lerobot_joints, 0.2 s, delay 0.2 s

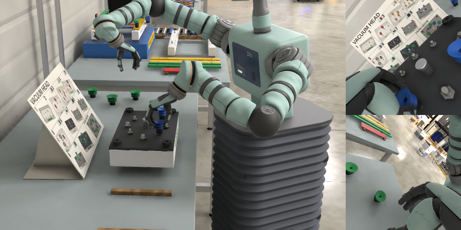R joints 113 63 -103 79 -111 149 -35, 469 -287 218, 0 0 -100, -99 -17 0, 44, tips 13 11 104, 20 67 105, 5 67 105. L joints 61 55 -40 121 83 -100 79, 497 132 143, 1 0 -100, -94 35 -1, 19, tips 12 -23 104, 21 -54 105, 5 -55 104. Torso joints 217. Base. Camera 1005 1497 750, -35 -86 -37, -93 38 0
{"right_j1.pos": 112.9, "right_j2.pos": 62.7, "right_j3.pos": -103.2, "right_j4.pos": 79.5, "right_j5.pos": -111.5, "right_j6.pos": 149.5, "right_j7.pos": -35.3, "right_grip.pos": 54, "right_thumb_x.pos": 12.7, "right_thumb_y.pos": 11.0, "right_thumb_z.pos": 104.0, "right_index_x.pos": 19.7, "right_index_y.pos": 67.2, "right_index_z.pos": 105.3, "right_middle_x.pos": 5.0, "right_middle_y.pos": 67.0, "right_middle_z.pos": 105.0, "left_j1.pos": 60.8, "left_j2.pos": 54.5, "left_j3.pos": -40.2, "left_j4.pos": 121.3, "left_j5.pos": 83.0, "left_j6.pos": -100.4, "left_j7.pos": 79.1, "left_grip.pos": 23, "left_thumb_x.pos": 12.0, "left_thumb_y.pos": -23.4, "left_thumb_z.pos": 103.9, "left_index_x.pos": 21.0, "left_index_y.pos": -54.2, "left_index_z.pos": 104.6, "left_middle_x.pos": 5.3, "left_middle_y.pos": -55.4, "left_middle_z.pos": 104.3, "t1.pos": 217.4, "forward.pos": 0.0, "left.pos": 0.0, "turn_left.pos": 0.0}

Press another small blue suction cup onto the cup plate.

{"right_j1.pos": 113.1, "right_j2.pos": 63.0, "right_j3.pos": -103.1, "right_j4.pos": 80.0, "right_j5.pos": -111.5, "right_j6.pos": 149.6, "right_j7.pos": -35.1, "right_grip.pos": 54, "right_thumb_x.pos": 12.7, "right_thumb_y.pos": 11.1, "right_thumb_z.pos": 104.0, "right_index_x.pos": 19.7, "right_index_y.pos": 67.4, "right_index_z.pos": 105.3, "right_middle_x.pos": 4.9, "right_middle_y.pos": 66.5, "right_middle_z.pos": 104.9, "left_j1.pos": 61.8, "left_j2.pos": 55.0, "left_j3.pos": -40.3, "left_j4.pos": 121.8, "left_j5.pos": 84.5, "left_j6.pos": -101.3, "left_j7.pos": 80.1, "left_grip.pos": 5, "left_thumb_x.pos": 16.0, "left_thumb_y.pos": -54.2, "left_thumb_z.pos": 90.9, "left_index_x.pos": 18.0, "left_index_y.pos": -38.5, "left_index_z.pos": 98.9, "left_middle_x.pos": 4.7, "left_middle_y.pos": -40.7, "left_middle_z.pos": 98.5, "t1.pos": 217.1, "forward.pos": 0.0, "left.pos": -0.1, "turn_left.pos": 0.0}
